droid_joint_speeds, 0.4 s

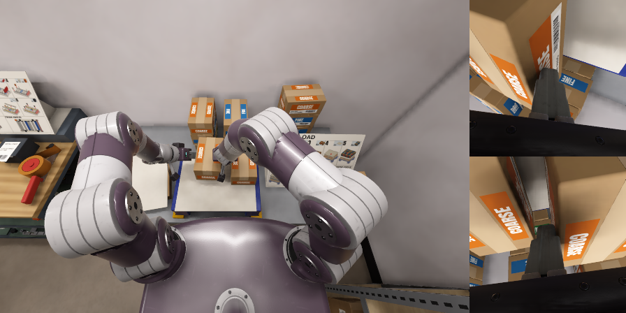R joints -38 18 58 79 -99 14 132, 453 44 233, 50 7 -87, -4 100 6, 0. L joints 17 9 75 76 91 34 -109, 459 180 227, 44 -45 -77, 23 89 -39, 0. Torso joints 779. Base. Head 0 58. Camera 11 1 940, 53 0 -85, 0 -100 0

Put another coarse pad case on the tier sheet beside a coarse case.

[0.00, 0.14, 0.40, -0.48, -0.21, 0.01, 0.22, 1.00, 0.00, 0.29, 0.18, -0.35, 0.18, 0.01, -0.22, 1.00, 0.000, 0.000, 0.000, 0.000, 0.00, 0.00]
